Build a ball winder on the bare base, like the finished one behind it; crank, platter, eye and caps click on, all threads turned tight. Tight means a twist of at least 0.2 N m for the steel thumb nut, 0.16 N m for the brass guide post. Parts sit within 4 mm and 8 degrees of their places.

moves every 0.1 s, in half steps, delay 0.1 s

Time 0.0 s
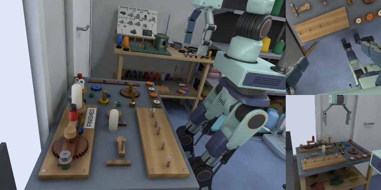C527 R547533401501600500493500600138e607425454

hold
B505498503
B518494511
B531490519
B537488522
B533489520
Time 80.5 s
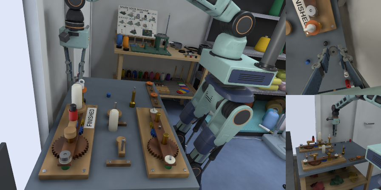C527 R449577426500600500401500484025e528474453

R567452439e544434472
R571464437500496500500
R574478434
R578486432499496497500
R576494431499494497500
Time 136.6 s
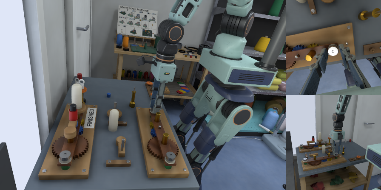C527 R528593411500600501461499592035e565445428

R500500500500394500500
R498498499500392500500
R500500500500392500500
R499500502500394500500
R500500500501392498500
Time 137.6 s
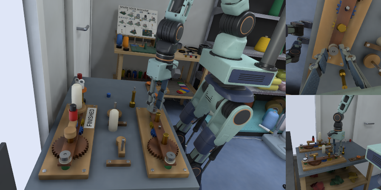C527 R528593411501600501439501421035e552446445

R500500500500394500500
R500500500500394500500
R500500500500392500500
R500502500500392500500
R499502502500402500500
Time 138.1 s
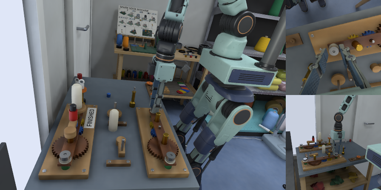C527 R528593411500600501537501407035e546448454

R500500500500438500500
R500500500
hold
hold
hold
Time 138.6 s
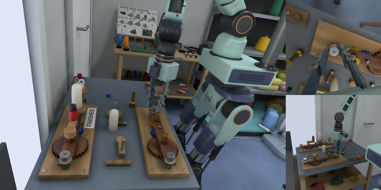C527 R528593411500600500569500427035e544450457

R500500500500500500479
hold
hold
hold
hold
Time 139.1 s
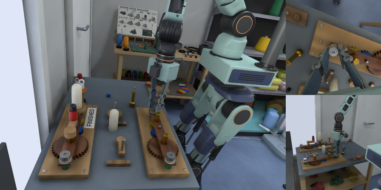C527 R529593411500600500569500428025e544450457

hold
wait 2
R498500503500546500500
R498500503500592500500
R498500503500604500500
R498500503500606500500e526488462
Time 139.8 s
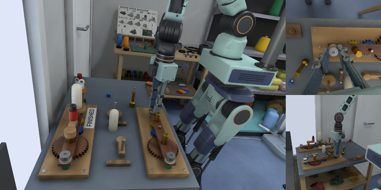C527 R529593411500600500522500402025e547448452

R498500503500608500500
R498500503500608500500
R498500503500606500500
R498500503500610500500
R498500503502610501500
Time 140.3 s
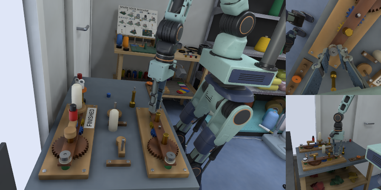C527 R528593411501600500429500430025e553445444

R500500504502608501500
R500500504500608500500
R500500504501608498500
R501500503503608499500
R501500503503608499500
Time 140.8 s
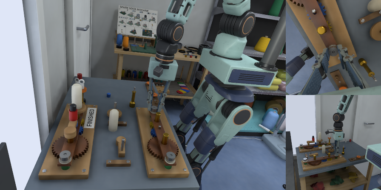C527 R528593411500600500403500523025e559445436

R501500503500608500500e528500463
R501500503500608500500
R501500503501608498500
R502500504501608498500
R502500504500606500500
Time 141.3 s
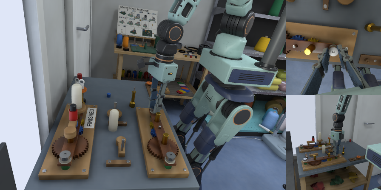C527 R528593411500600500470500595025e565445427

R503500502500602500500
R503500502500582500500
R503500502501558498500
R503500502501548498500
R503500502500546500500
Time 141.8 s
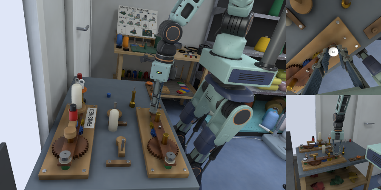C527 R528593411500600500539500592025e570447421

R503500502500546500500
R503500502500544500500
R500500500500498500500
hold
hold
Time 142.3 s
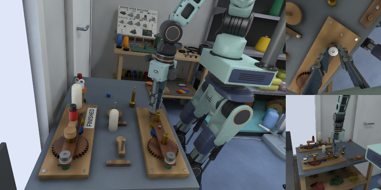C527 R528593411500600500554500584025e571447420

hold
hold
R499500502500510500500
R499500502500520500500
R499500502500516500500
hold
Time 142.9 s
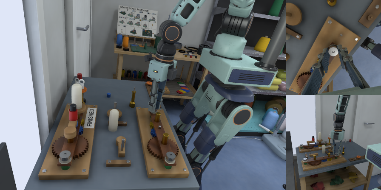C527 R528593411500600500561500579025e571447419

hold
R500500500500516500500
R500500500500530500500
R500500500500522500500
hold
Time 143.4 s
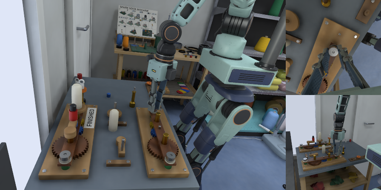C527 R528593411500600500572500570024e572448418

hold
R501500498500514500500
R501500498500528500500
R501500498500520500500
R500500500500508500500
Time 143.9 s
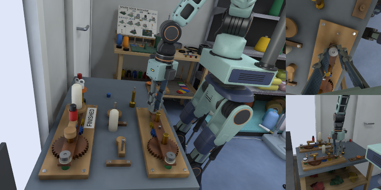C527 R528593411500600500580500560023e573448417

hold
hold
R500500500500516500500
R500500500500530500500
R500500500500522500500
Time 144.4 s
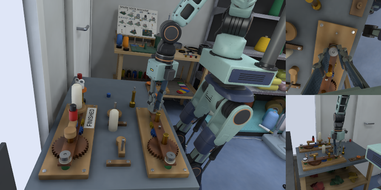C527 R528593411500600500585500552023e574449416

hold
hold
R500500500500502500513
hold
hold
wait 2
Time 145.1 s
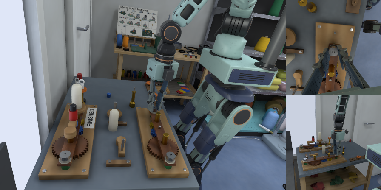C527 R528593411500600500588500547027e574449416

hold
hold
hold
R495472504
R487446511500496500500
R464442530500488500500
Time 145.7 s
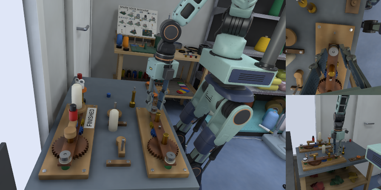C527 R527589412500600500588500547036e577445418

R440452549501482498500
R424470560501478498500
R419484565502476501497
R419496565500476500500
R418502564500476500497e441522522
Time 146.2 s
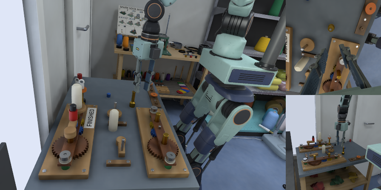C527 R509580426500600500578500563033e566445427

R417508565500476500500
R421514561502476501500
R423526562501476503500
R425538559499478502500
R438554548499482502500
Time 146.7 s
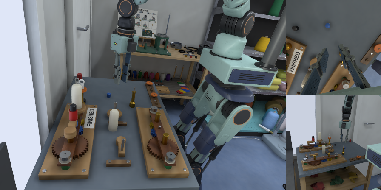C527 R487585443501600500561499579032e547455435

R455566534499486502500
R476562518501492503500
R489550507
R497526501
R502508501500500500500
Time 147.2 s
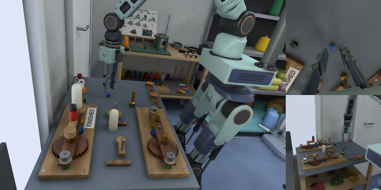C527 R479600450501600500554499584032e537466438

hold
hold
R498512499
R498526499
R500530500
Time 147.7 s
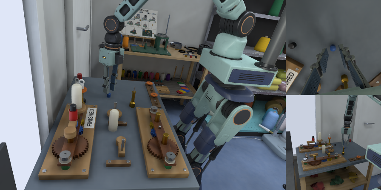C527 R479602450501600500554499584032e536467438

R501524498
R501512498
R500504500
hold
R500500500500500500475
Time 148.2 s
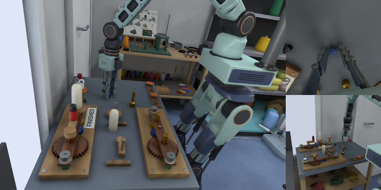C527 R479606450501600500554499584032e535469438

hold
hold
hold
hold
hold
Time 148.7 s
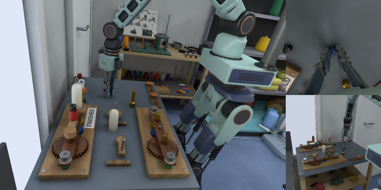C527 R479606450501600500554499584017e535469438

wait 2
R503474499
R506446494
R521432475
R536434456500500500500
R548444440
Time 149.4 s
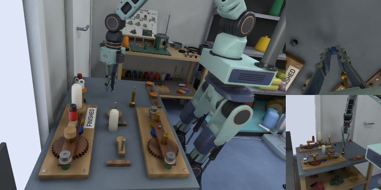C527 R482594446500600500554500584017e543459436

R556458430e559462460
R558472427
R561480422
R561486425
R562490423
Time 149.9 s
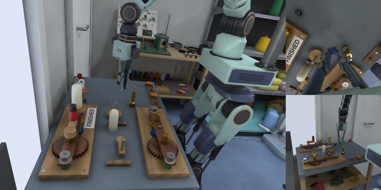C527 R497585427500600500554500584017e559450426

R562492423
R563494421
R561498425
R562500423
R560500424
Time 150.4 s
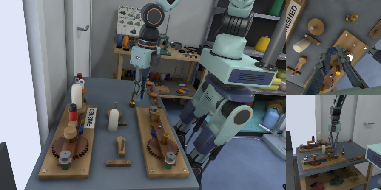C527 R515583406500600501554499584017e573448418

R563502421
R560508426e544508467
R551516435e535514467
R534526457e517518475
R518532476
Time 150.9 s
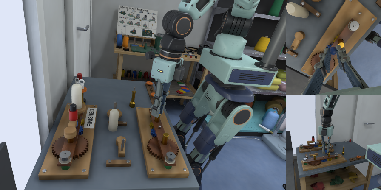C527 R530586386500600501554499584017e583450410

R508522491
hold
hold
hold
hold
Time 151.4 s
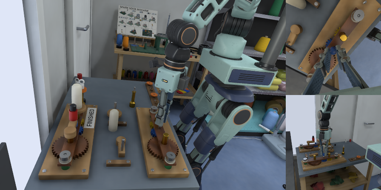C527 R531590384500600500554500584017e582452408

R500502500
R500504500
R500508500
R500508500
R500508500
R500508500
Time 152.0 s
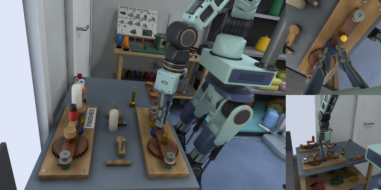C527 R532591384500600501554500584017e582453408

R500508500
R500508500
R500508500
R500508500
hold
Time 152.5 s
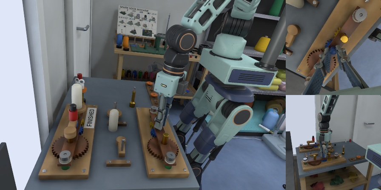C527 R532594384500600501554500584017e581454407

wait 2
R500504500
R500510500
R500514500
R500516500
R500518500
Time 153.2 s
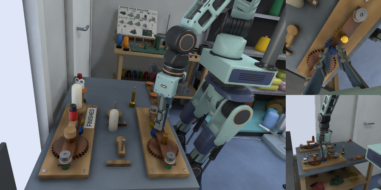C527 R532594384500600500554500584017e580455407

hold
hold
R500520500
R500522500
R500524500
hold
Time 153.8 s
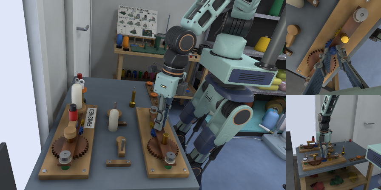C527 R531594384500600500554500584017e580455407

hold
hold
R502524501
R502526501
R502526501
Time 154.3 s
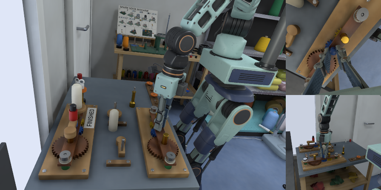C527 R531595384500600500554500584017e580455406

hold
hold
hold
R502510501
R502500501501500498511
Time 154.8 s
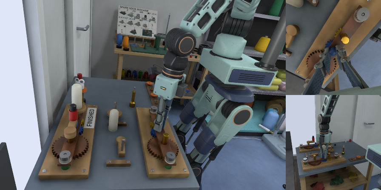C527 R531595384500600500554500584016e580455406

R502498501
hold
hold
hold
hold
R500488500
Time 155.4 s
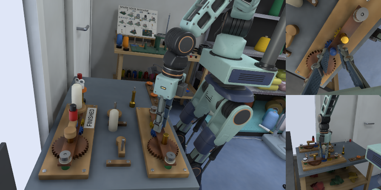C527 R532595384500600501554499584028e580455407

R500474500
R500470500
R500476500
R500488500500500500500
hold
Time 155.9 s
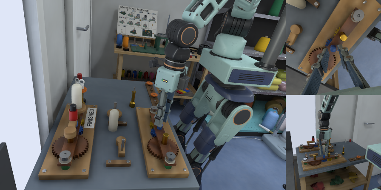C527 R532589384500600500554500584028e582452409

hold
R500500500500500500472
hold
hold
hold
hold
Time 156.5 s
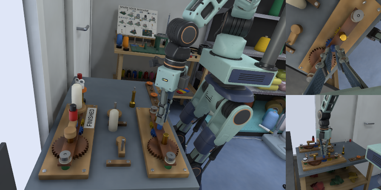C527 R532589384500600500554500584000e582451409

hold
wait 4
R498502499
R498506499
R500510500
R500510500
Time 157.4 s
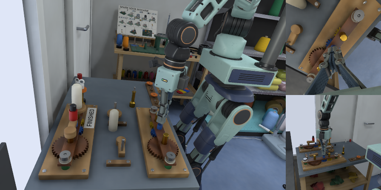C527 R531590384500600500554500584000e582452408

R500510500
R500510500
R500500500
hold
hold
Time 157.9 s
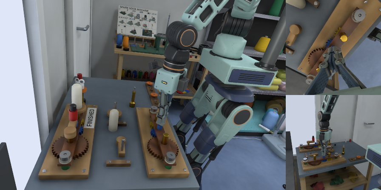C527 R531591384500600500554500584000e581453408

hold
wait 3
R500506500
R500510500
R500516500
R500522500
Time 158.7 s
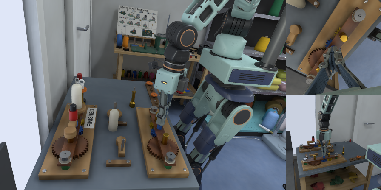C527 R531591384500600500554500584000e581453408

R500524500
R500526500
hold
R500526500
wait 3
R500514500
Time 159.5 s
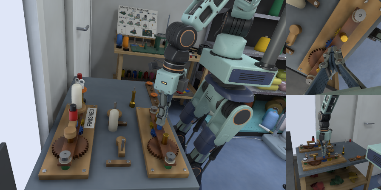C527 R531591384500600500554500584000e581453408

R500502500
R502492501
R501484503
R499486502
hold
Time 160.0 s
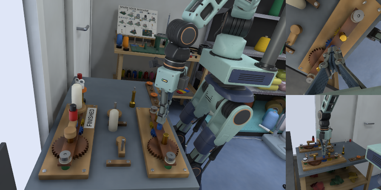C527 R531589385500600500554500584000e582451409

hold
hold
R498474508500496500500
R491450520500490500500
R481452542500480500500
R470470561501470498510
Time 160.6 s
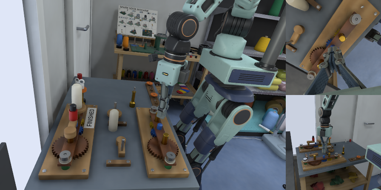C527 R530582388500600500548500587000e582446415

R466484568501466498500
R465490570500466500519
R465496570500464500500
R465500570502464501512
R466500568502466501500
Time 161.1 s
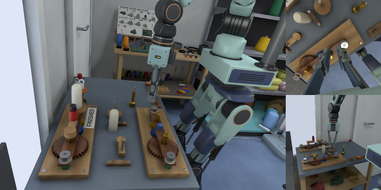C527 R521578407501600500517500598022e573441427

R467500571500466500506
R465500570500466500500
R466500568500466500500
R470500566500466500500
R472502562502470501500e476502526
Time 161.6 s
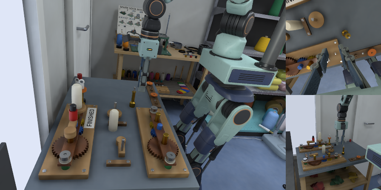C527 R511578426501600499484501599031e564440438

R477508549502478501500
R484514528501486498500
R492512514500492500500
hold
hold
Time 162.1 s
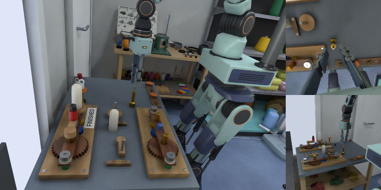C527 R507581435501600500469501595031e560441441

hold
R500518500
R500538500
R500548500
R499548497
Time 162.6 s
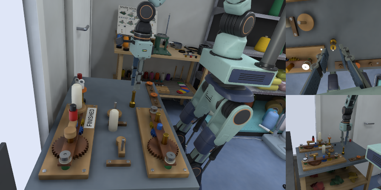C527 R507586435501600500469500595032e556444440

R500542500502500501500
R500532500
R501518498500500500500
R500506500
hold
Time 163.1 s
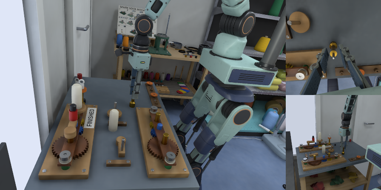C527 R507594435501600501469500595031e552449438

R500500500500500500476
hold
hold
hold
hold
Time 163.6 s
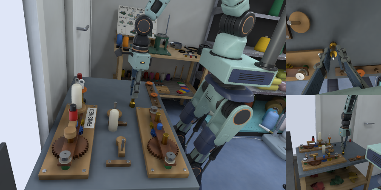C527 R507594435501600501469500595016e552449438

hold
hold
hold
R503474499500498500500
R507448495500494500500
R522446485500482500500
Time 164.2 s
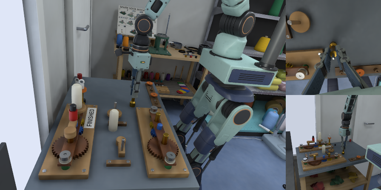C527 R507591435501600500468500595015e555445439

R535460479500472500500
R541474473500466500500
R541486473500466500500
R540496474501468498500
R540498474501468498500
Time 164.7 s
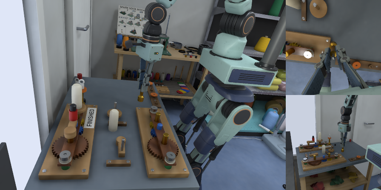C527 R517583428500600501443500582015e564439440

R538498473498468499500
R534500476498472499500
R527508485501478498500
R516512488500486500500
R508510493498494499500
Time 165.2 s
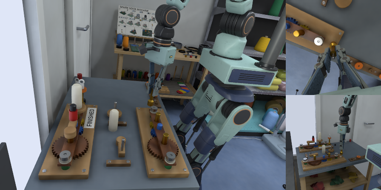C527 R526584422501600501424500565015e567438439

hold
R499500502500500500500
R500498500
hold
hold
